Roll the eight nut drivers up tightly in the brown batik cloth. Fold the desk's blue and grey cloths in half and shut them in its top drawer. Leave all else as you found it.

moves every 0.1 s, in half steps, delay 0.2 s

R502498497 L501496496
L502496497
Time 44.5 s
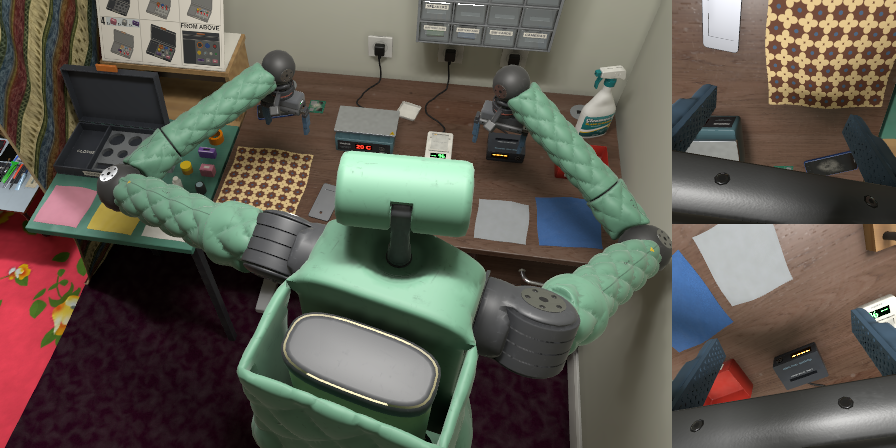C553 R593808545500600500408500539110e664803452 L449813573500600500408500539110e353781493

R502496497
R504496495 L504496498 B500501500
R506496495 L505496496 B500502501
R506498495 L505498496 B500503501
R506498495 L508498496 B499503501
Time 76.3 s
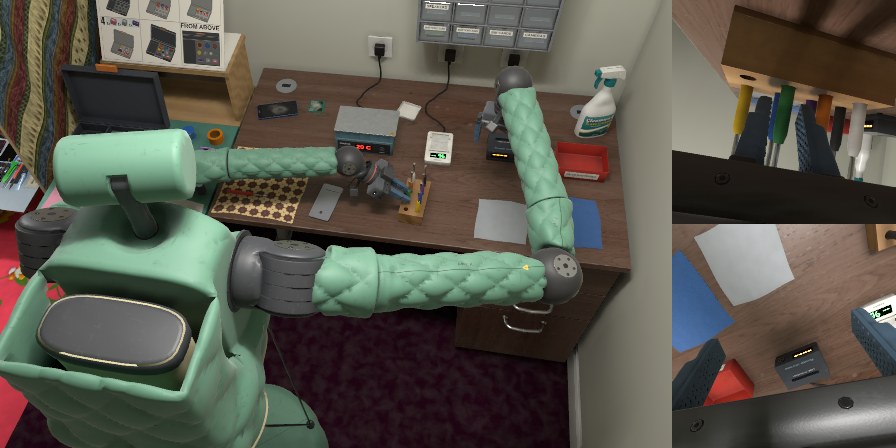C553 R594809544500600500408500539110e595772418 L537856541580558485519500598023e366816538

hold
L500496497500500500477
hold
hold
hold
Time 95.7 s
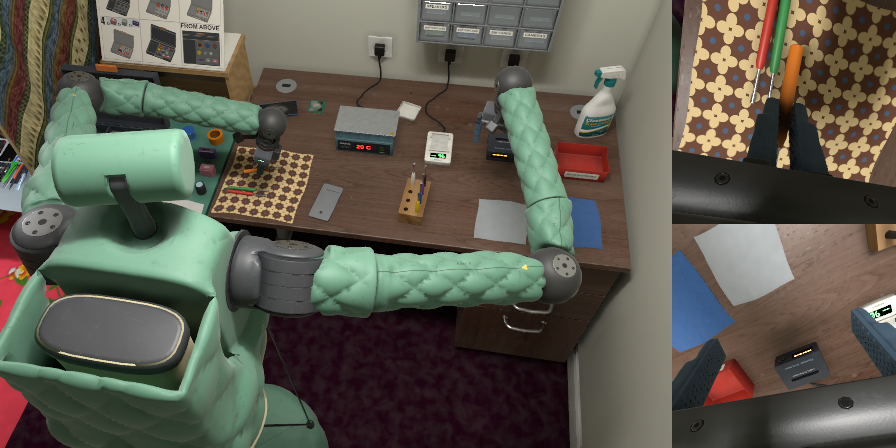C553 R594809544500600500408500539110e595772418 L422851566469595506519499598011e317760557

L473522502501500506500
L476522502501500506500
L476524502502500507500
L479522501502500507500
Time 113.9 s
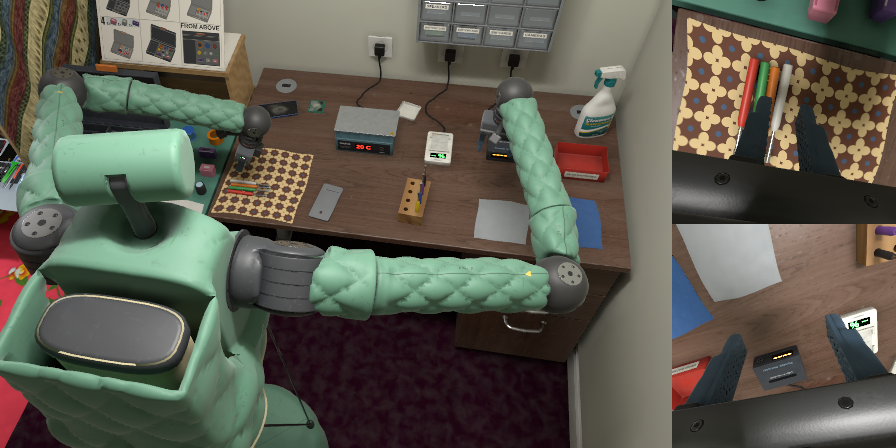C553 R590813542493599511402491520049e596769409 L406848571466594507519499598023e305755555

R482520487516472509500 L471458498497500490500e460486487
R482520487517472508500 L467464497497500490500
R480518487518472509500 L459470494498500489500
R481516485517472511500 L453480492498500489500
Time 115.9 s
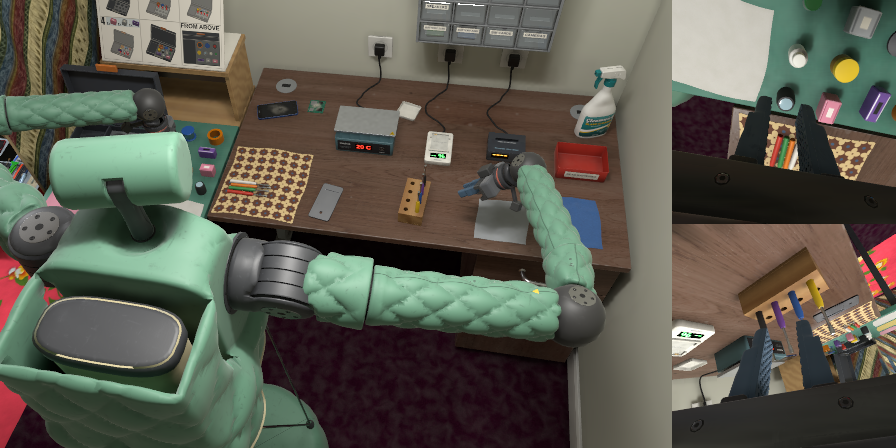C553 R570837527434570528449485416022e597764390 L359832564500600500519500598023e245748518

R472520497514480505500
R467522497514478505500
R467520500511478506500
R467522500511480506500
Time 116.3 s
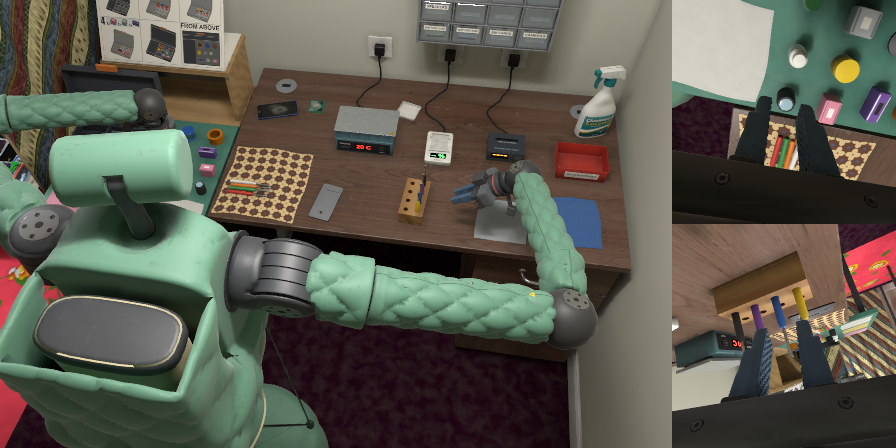C553 R564842527426564523465492407022e596772393 L359832564500600500518500598023e245748518

R469522501512480507500
R472520501512480507500
R480512500508488503500
hold
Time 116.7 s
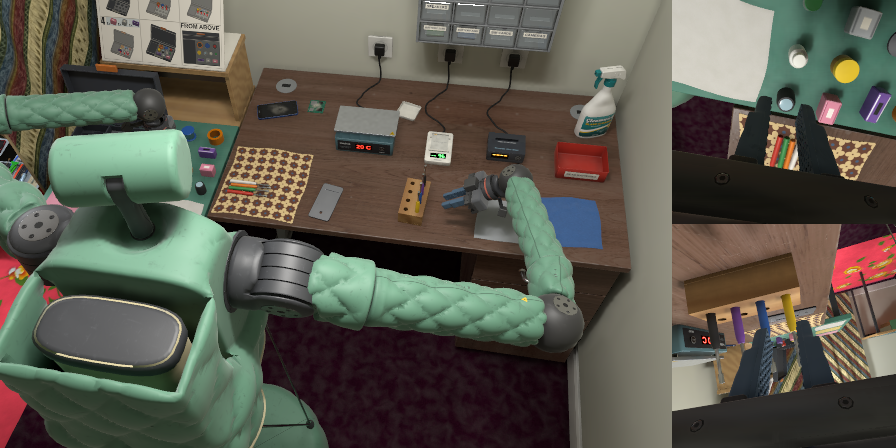C553 R558848528420558516480499402022e593783397 L359832564500600500518500598023e245748518

hold
R500496497500500500500
R497498498
R487504500
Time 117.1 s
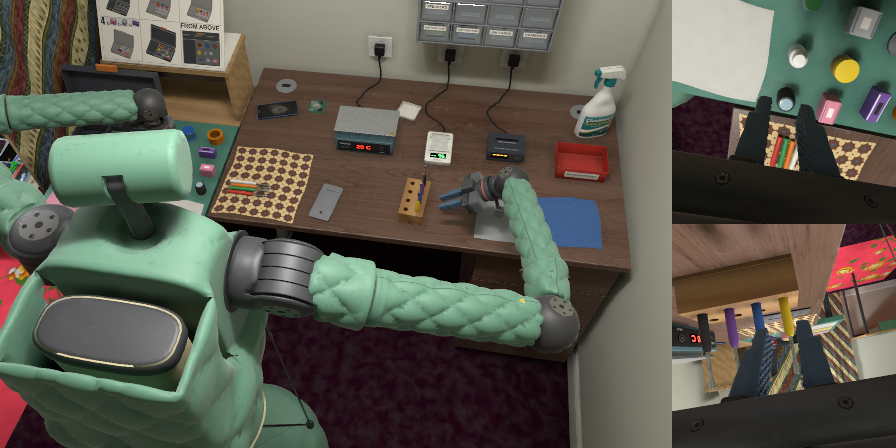C553 R557849528420557515481500402022e593784397 L359832564500600500519500598023e245748518

R476508502
R472510504
R472510504
R470510503
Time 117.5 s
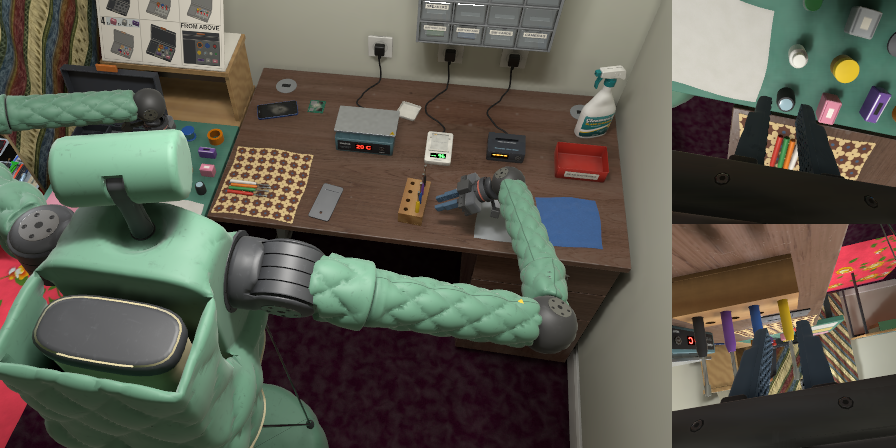C553 R553851528420557515481500402022e592786398 L359832564500600500519500598023e245748518

R470508503
R476506502
R482504501
R482504501e496514515
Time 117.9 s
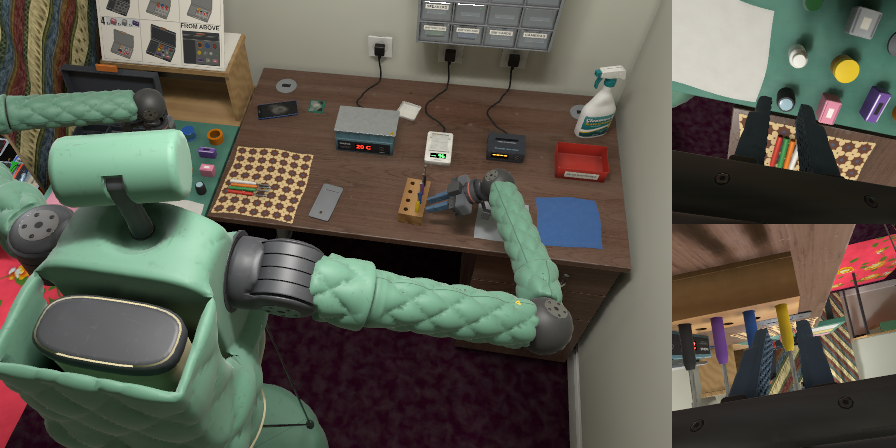C553 R547853529420557515481500402022e591789398 L359832564500600500519500598023e245748518

R482504501
R482504501
R482502501
R480502503
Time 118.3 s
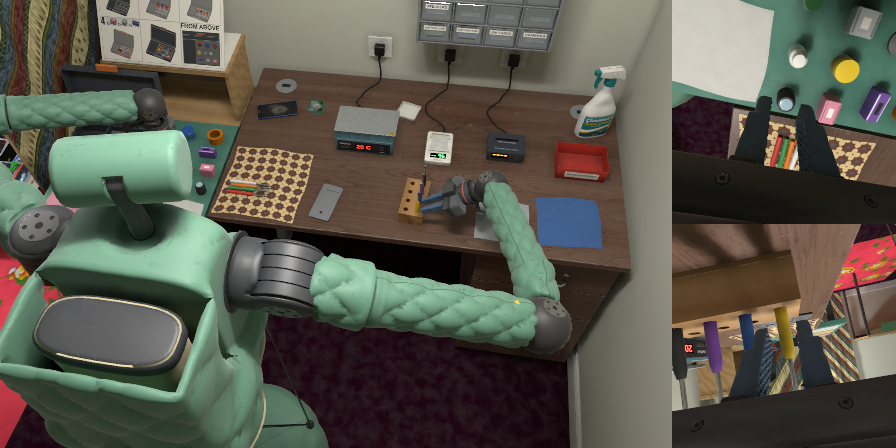C553 R544855530420557515481500402022e591790399 L359832564500600500519500598023e245748518

R482502501
R490502500
hold
hold
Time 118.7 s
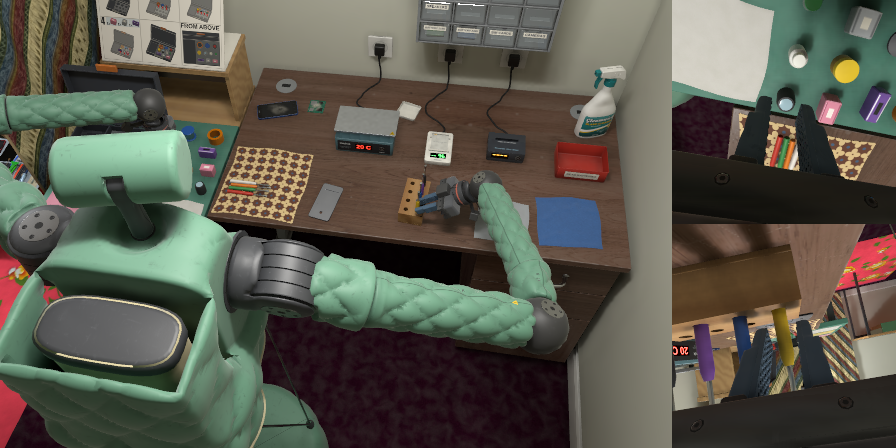C553 R541856531419557515481500402022e590792400 L359832564500600500519500598023e245748518

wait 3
R498494496
R496492495
R497494498
hold
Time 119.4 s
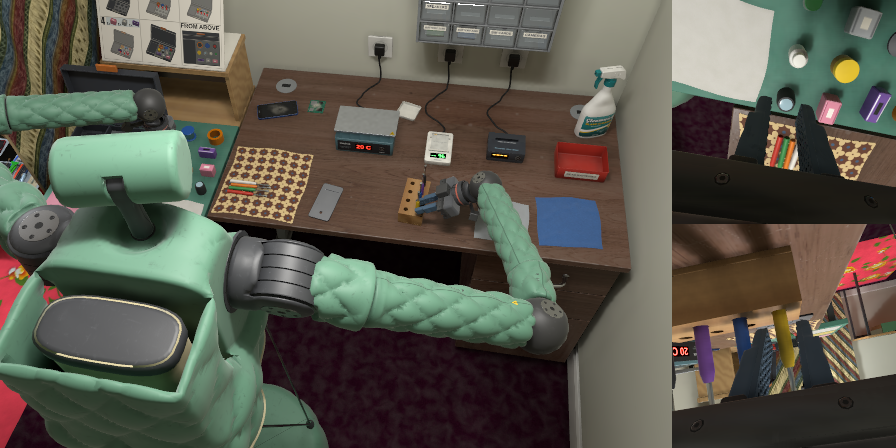C553 R541856531420557515481500402022e590791400 L359832564500600500519500598023e245748518

hold
R498498499500498500477
R500498500
R499498502
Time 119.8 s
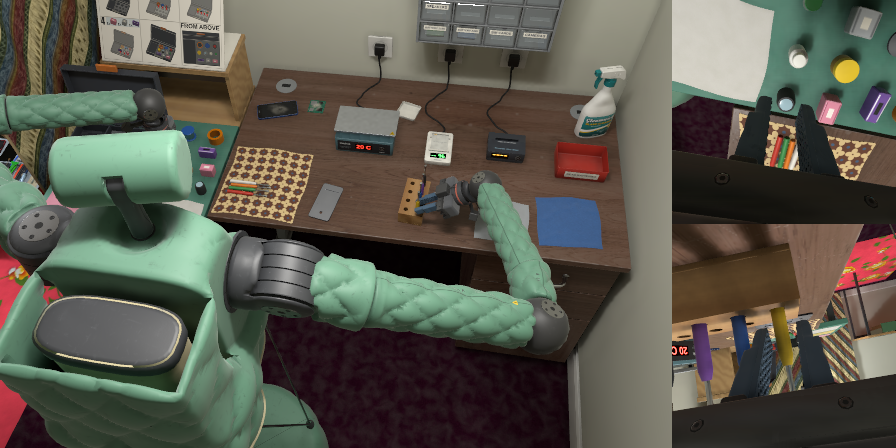C553 R541856531419557515481500402022e590792400 L359832564500600500519500598023e245748518

hold
hold
hold
hold
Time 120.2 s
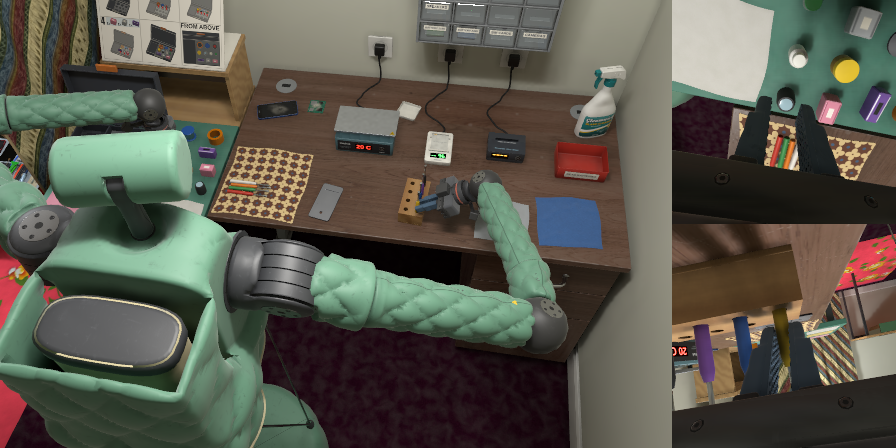C553 R541856531419557514482500402010e590792400 L359832564500600500519500598023e245748518

R498486499
R498474499
R500468497
R498468496
R497468498
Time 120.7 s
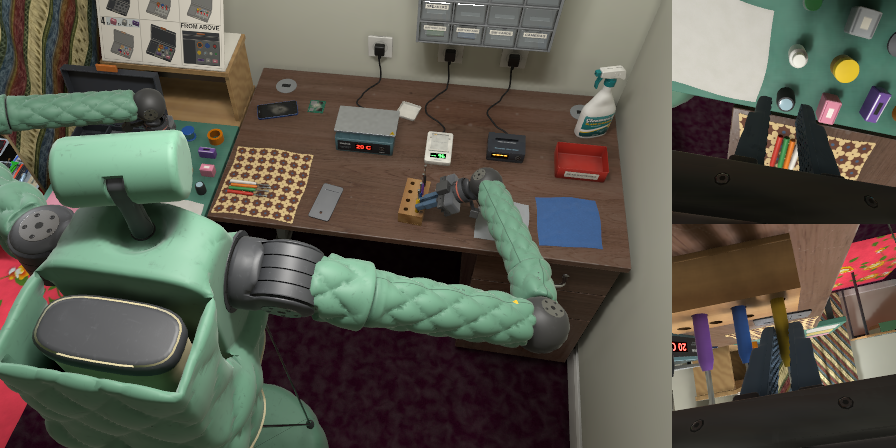C553 R541852531419557514482500402010e591790400 L359832564500600500519500598023e245748518

R498470499
R498468499
R497466498501500498500
R497462498500500487500
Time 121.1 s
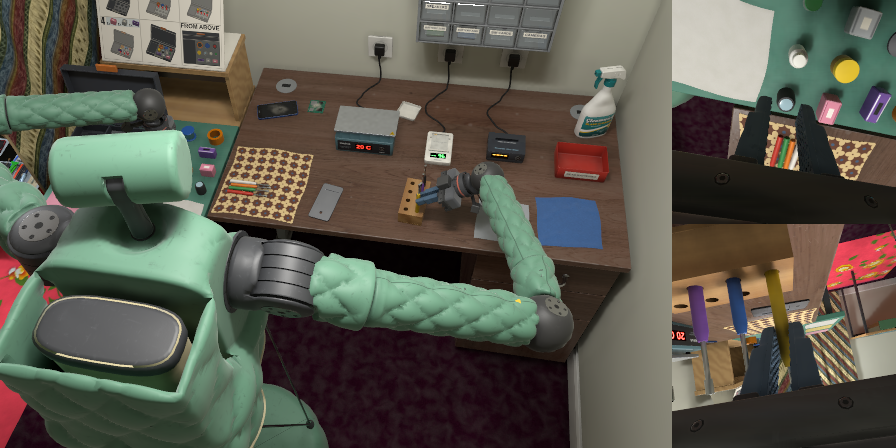C553 R541846531419557515482500402010e592787399 L359832564500600500519500598023e245748518

R496458499495500476500
R496456499495502471500e511464516
R494458498495500471500
R488456499494500468500
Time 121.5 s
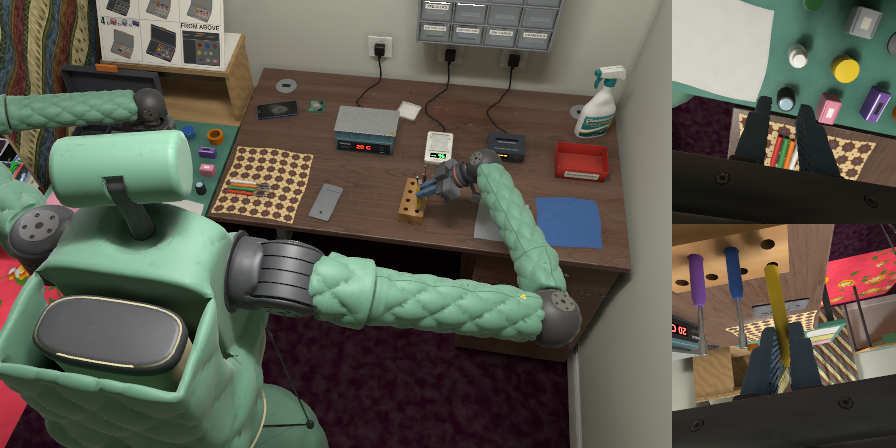C553 R540838531429569513482500402010e594779399 L359832564500600500518500598023e245748518

R479462501494500468500
R465470506494500468500
R451478508493500470500
R438484508493500470500
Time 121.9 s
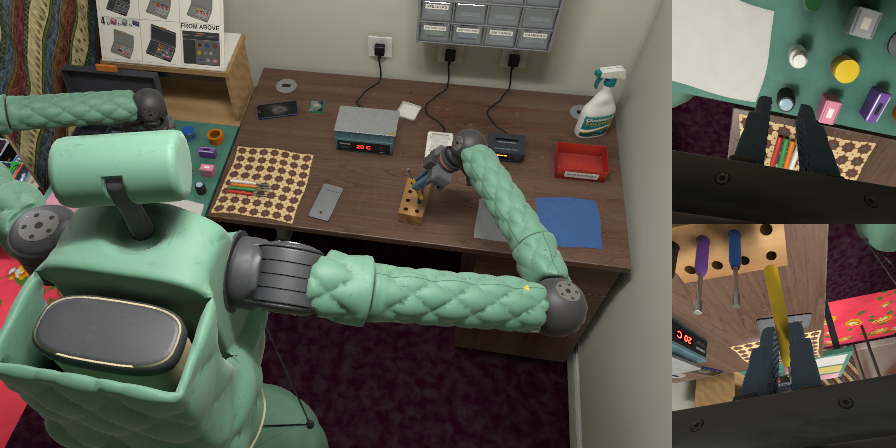C553 R536831532448585510482500402010e595776404 L359832564500600500519500598023e245748518

R430490510494500468500
R429494511495500466500
R430496512494500468500
R432502514495500474500
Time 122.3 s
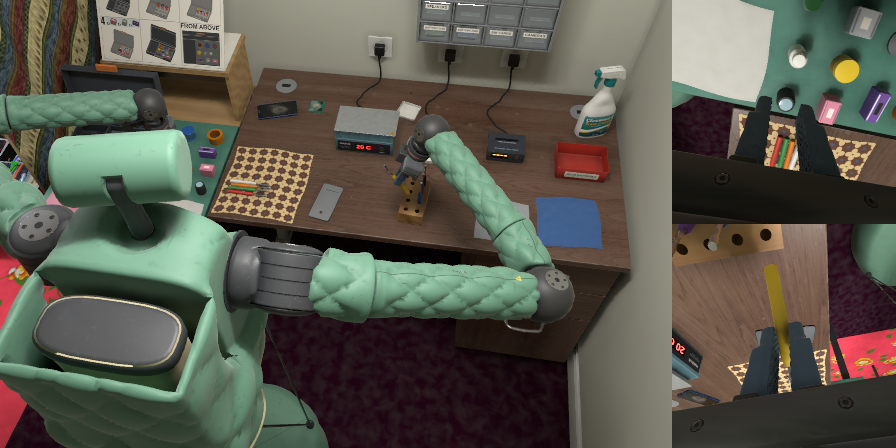C553 R522829534470595506481500402010e592784417 L359832564500600500519500598023e245748518

R430510512496500479500
R430518512497500480500
R434522515497500480500
R434522515496500482500
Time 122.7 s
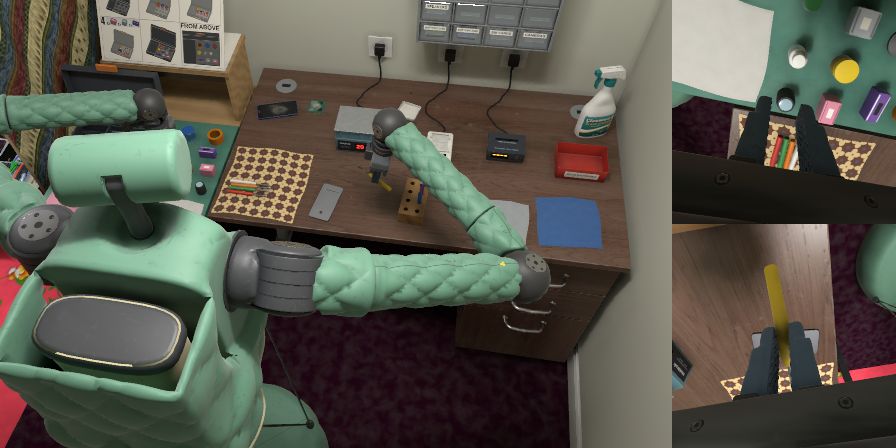C553 R507831538487599502481500402010e585794433 L359832564500600500519500598023e245748518

R435522513496500482500
R433522512497500480500
R433522512497500480500e454516583
R435520513496500482500e462488589
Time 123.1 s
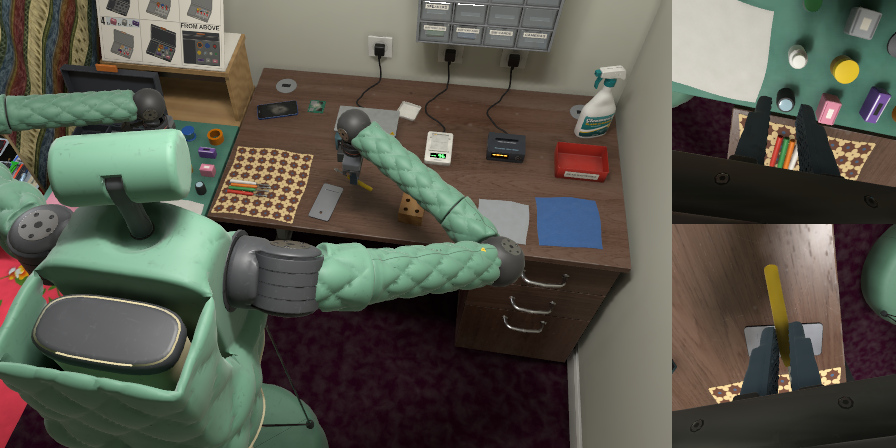C553 R490838542504600499481500402010e575803450 L359833564500600500519500598023e245748518

R436520514496500482500e463474595
R434522515498500483500e461466598
R435522513498500483500e457462596
R435522513496500482500e449462597
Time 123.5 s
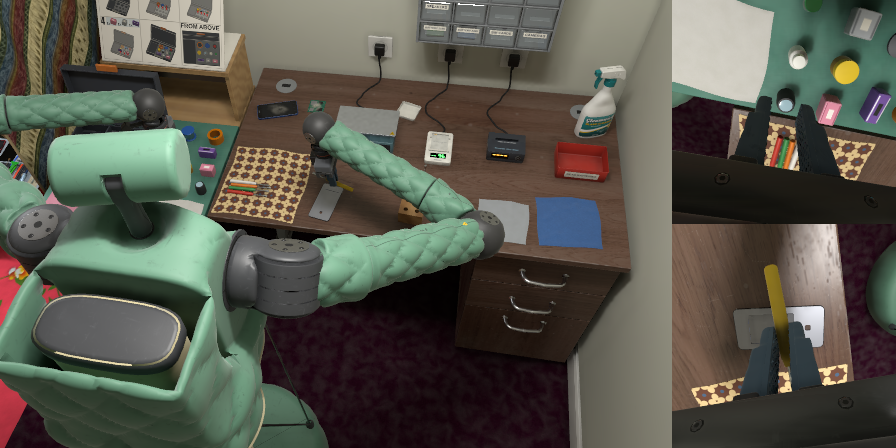C553 R477843545516599497481500402010e568798470 L359833564500600500518500598023e245748518

R435522513496500482500e442460599
R438520513498500483500e440454595
R436520514498500483500e430454595
R435520513496500482500e419452597
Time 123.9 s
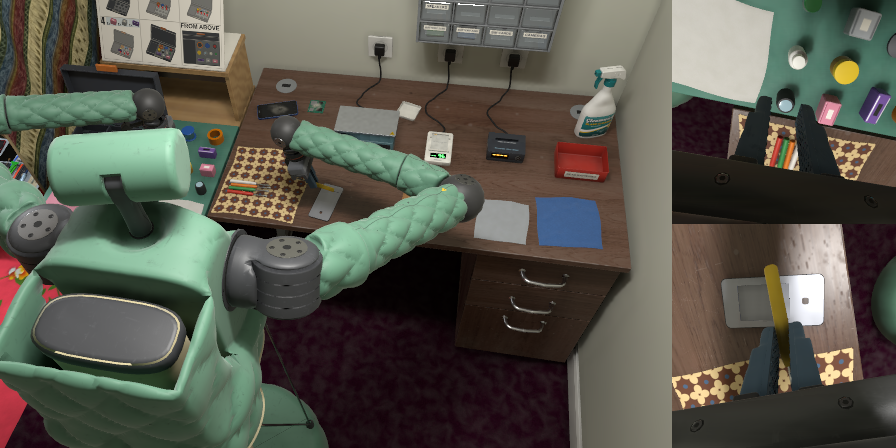C553 R463848548530595495481500402010e556788490 L359833564500600500519500598023e245748518

R436522512496500482500e415452592
R440520512498500483500e413450585
R443520512498500483500e410448579
R454520508498500486500e417460563
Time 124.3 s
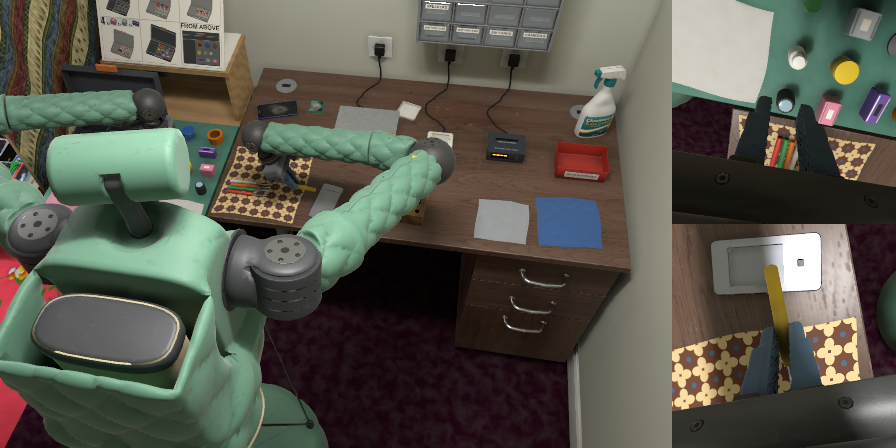C553 R448854552544590492481501402010e539777510 L359833564500600500519500598023e245748518

R461522505497500490500e427468550
R466524505498500493500e429472544
R472522504499500492500e434476538
R475522503499500492500e433476535
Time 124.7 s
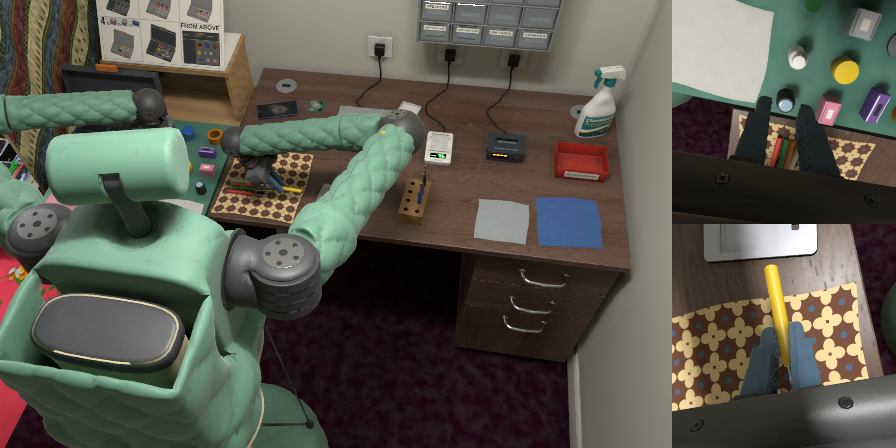C553 R439859554552585490481500402010e523768522 L359833564500600500519500598023e245747518

R478522503499500492500e442492526
R484518501e462510514
R493514500
R498512499
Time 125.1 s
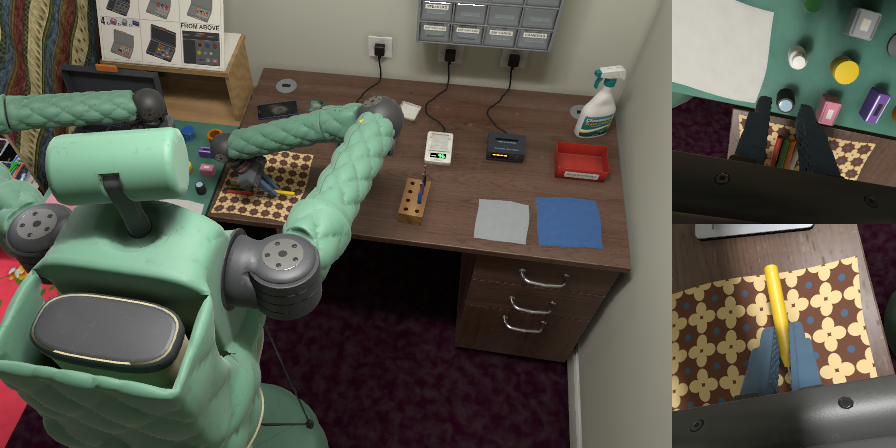C553 R434865555557582489481500402010e512765527 L359833564500600500519500598023e245747518

R500510497
R501504498
R501500498
hold
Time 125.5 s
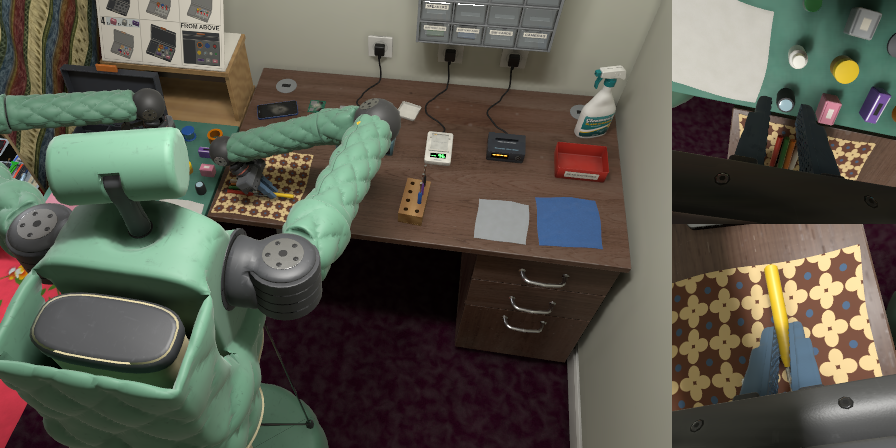C553 R434867555557582490481501402010e512767527 L359832564500600500519500598023e245747518

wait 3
R502498497
R504498498
hold
hold
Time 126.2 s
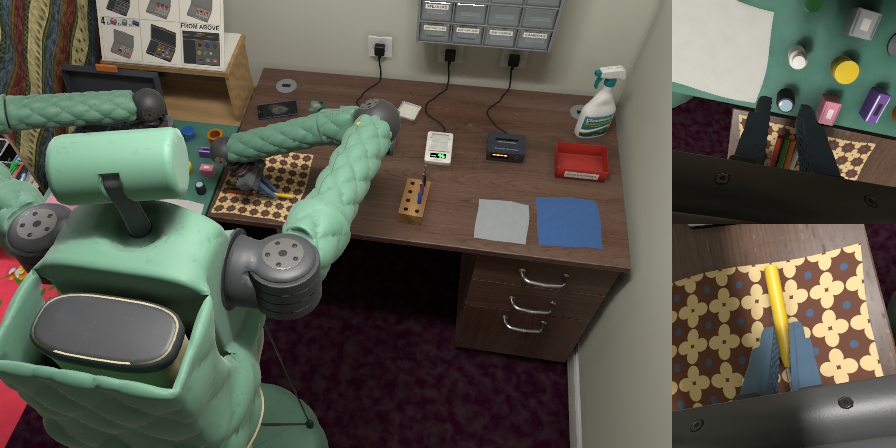C553 R434867555557582490481501402010e512767527 L359833564500600500519500598023e245747518

hold
R500498497
R498502496
R496504495
R496504495499500502500
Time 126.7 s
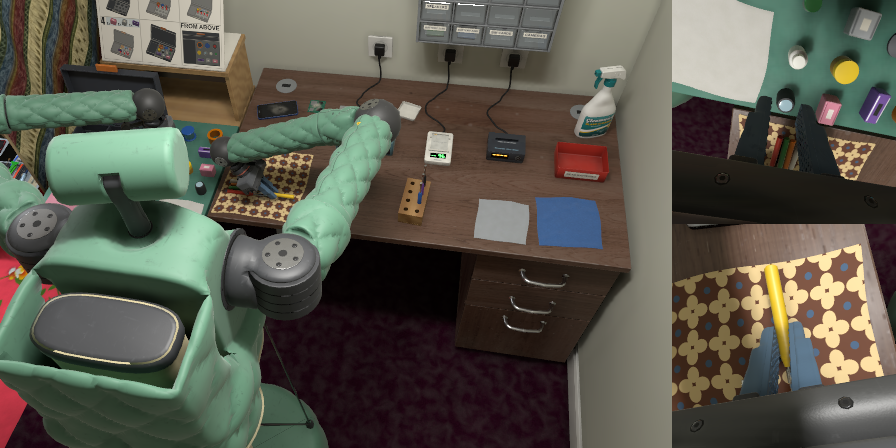C553 R434868555557582490481501402010e512767527 L359833564500600500519500598023e245747518

R498504496
R500504497
R501502498
R501500498
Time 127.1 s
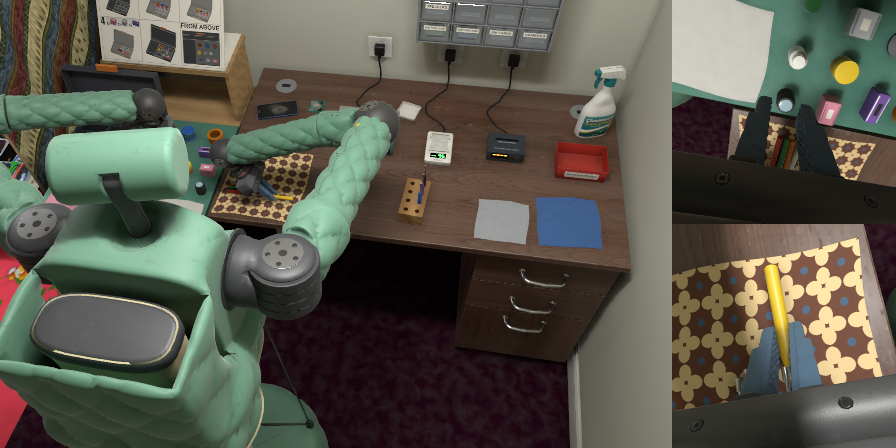C553 R433869554556582489481500402010e511769527 L359833564500600500519500598023e245747518

R501500498
R501502498
hold
hold
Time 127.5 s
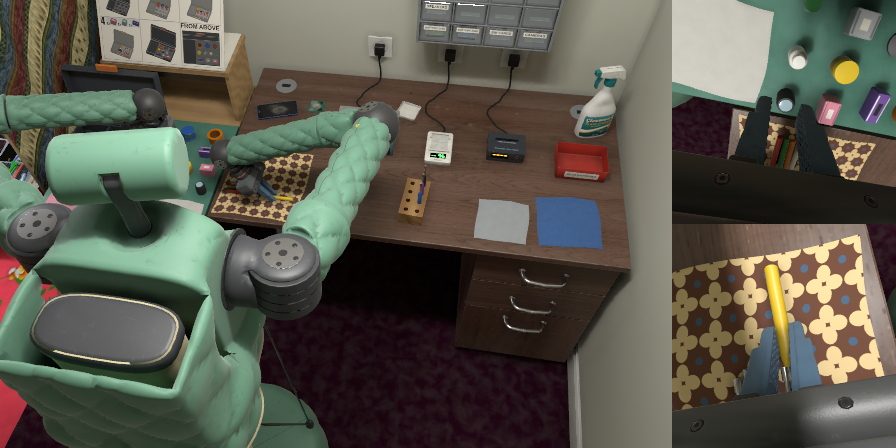C553 R433870554556582489481500402010e511769527 L359833564500600500519500598023e245747518

hold
R501498498500500500512
hold
hold
hold
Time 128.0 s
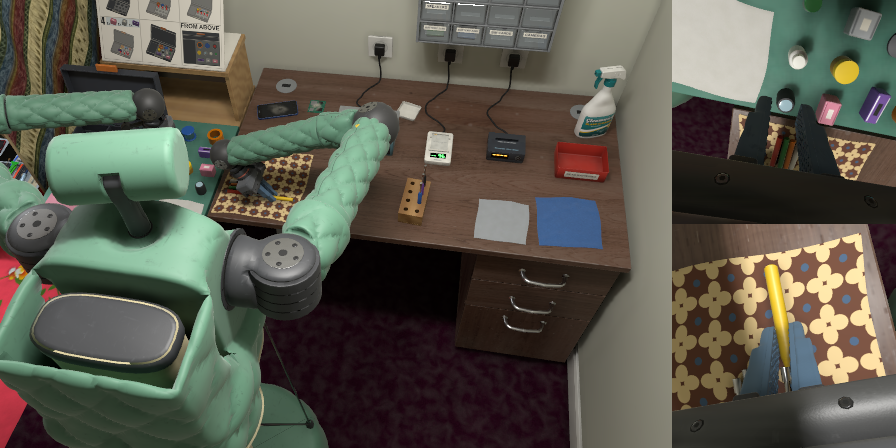C553 R433870554556582489481500402018e511769527 L359833564500600500519500598023e245747518

R501496496
hold
R501496498
hold
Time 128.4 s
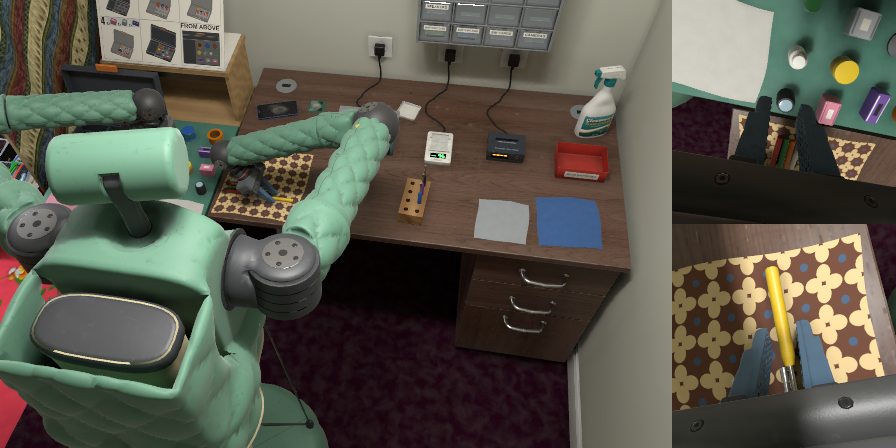C553 R433870554556582489481500402022e511769527 L359833564500600500519500598023e245747518

R501494498
R501488498
R501484498
R501484498
R500482497
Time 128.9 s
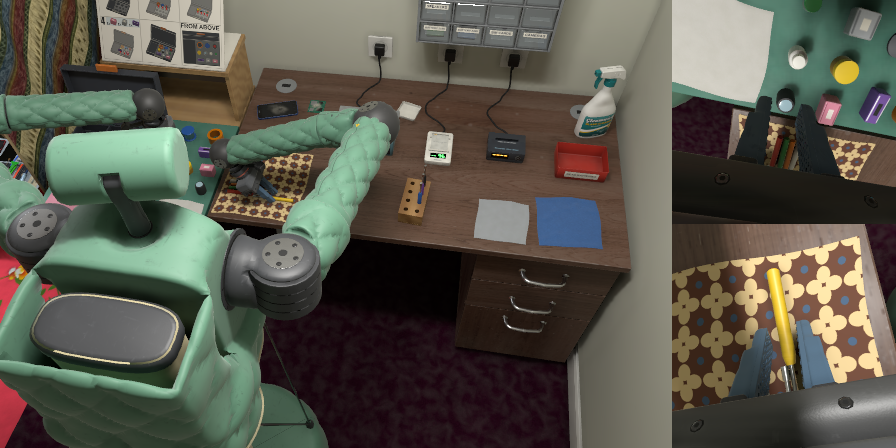C553 R433868554556582489481500402022e511768527 L359833564500600500519500598023e245747518

R498474499
R497468498
R496466499e494486505
R496474499e490484507
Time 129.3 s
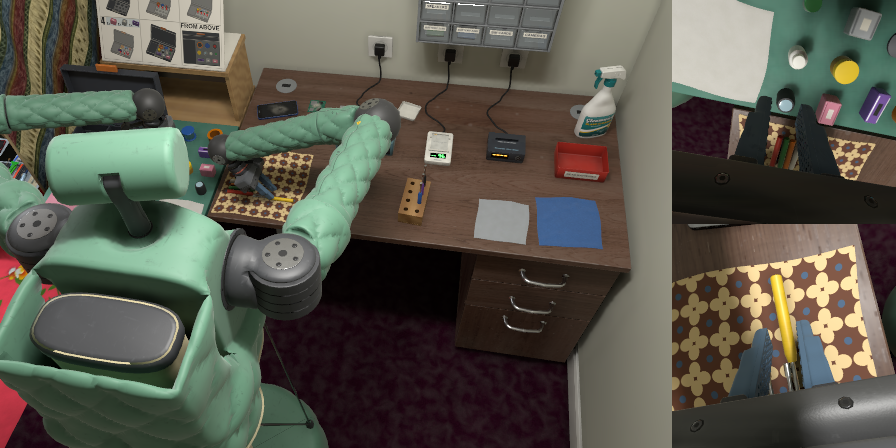C553 R432863554556582489481500402022e512766527 L359833564500600500519500598023e245747518

R498484499e492496504
Re494508501
hold
hold
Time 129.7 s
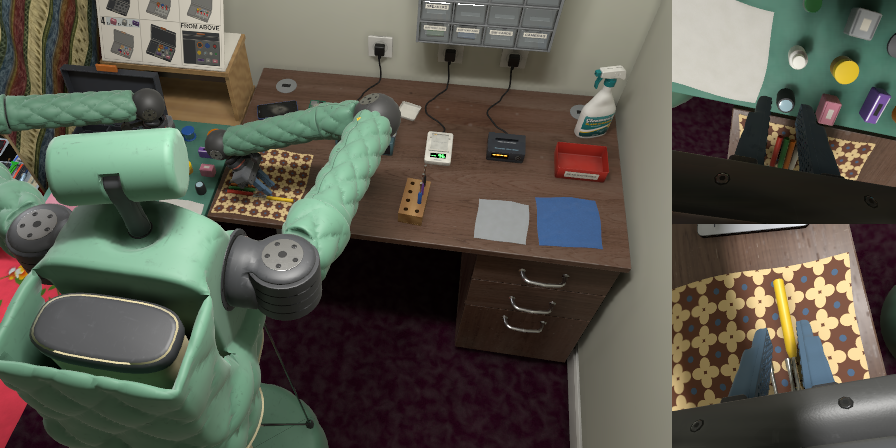C553 R432860555556582489481500402022e512763528 L359833564500600500519500598023e245747518

R522482494502500507500
R543466490503500512500
R550460487504500515500
R550462487504500515500
